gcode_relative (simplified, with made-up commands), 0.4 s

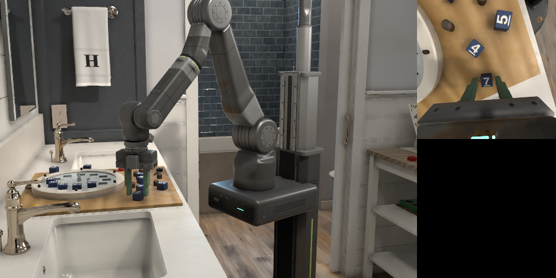R 491 -32 940, 0 0 -100, -67 74 0, 41. Base. Camera 1070 1091 1315, -59 -79 -17, -80 60 0

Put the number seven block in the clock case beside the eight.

G91 G1 X-0.1 Y0.6 Z-0.8 A0.1 B0.2 C0.1 S0.8
